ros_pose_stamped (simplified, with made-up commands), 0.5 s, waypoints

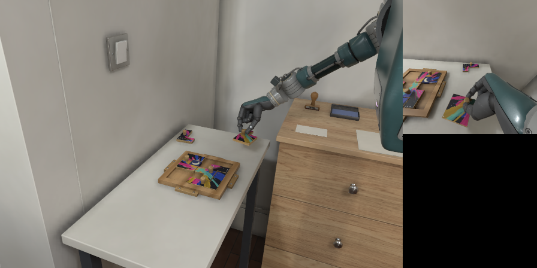R 428 -477 80, 13 53 -84, 97 -24 0, 4, tips 15 33 124, 16 57 125, 7 45 63, -10 42 56, -22 41 51. Base. Camera 166 529 550, 35 -83 -43, -92 -40 3
pose: {position: {x: 0.4281, y: -0.4775, z: 0.0801}, orientation: {x: -0.755, y: -0.591, z: -0.222, w: 0.175}}
gripper: {position: 0.0036}
thumb: {thumb_x: 0.0152, thumb_y: 0.0325, thumb_z: 0.1239}
index: {index_x: 0.0162, index_y: 0.0569, index_z: 0.1251}
middle: {middle_x: 0.0068, middle_y: 0.0452, middle_z: 0.0629}
ring: {ring_x: -0.0105, ring_y: 0.0421, ring_z: 0.0565}
little: {little_x: -0.0217, little_y: 0.0415, little_z: 0.0514}
base: {forward: 0.0000, left: 0.0000, turn_left: 0.000}

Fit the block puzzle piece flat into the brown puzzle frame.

pose: {position: {x: 0.4705, y: -0.3672, z: 0.0826}, orientation: {x: -0.889, y: -0.357, z: -0.268, w: 0.107}}
gripper: {position: 0.0000}
thumb: {thumb_x: 0.0162, thumb_y: 0.0427, thumb_z: 0.1203}
index: {index_x: 0.0178, index_y: 0.0471, index_z: 0.1215}
middle: {middle_x: 0.0068, middle_y: 0.0453, middle_z: 0.0629}
ring: {ring_x: -0.0107, ring_y: 0.0423, ring_z: 0.0562}
little: {little_x: -0.0213, little_y: 0.0414, little_z: 0.0513}
base: {forward: 0.0000, left: 0.0001, turn_left: 0.000}
